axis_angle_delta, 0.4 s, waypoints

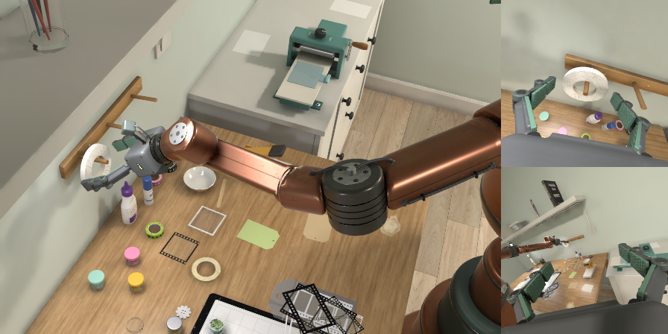R 466 -115 483, 34 94 -7, 93 -35 -13, 138. L 471 954 297, 58 57 -58, 71 -71 1, 122. Camera -513 1108 1260, 63 -34 -70, -42 -91 6

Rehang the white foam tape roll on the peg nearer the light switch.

right position: 0.0 0.0 0.0; rotation: 0.81 -0.27 0.53 0.1
left position: 1.7 1.6 -1.6; rotation: 0.88 -0.43 0.21 0.2
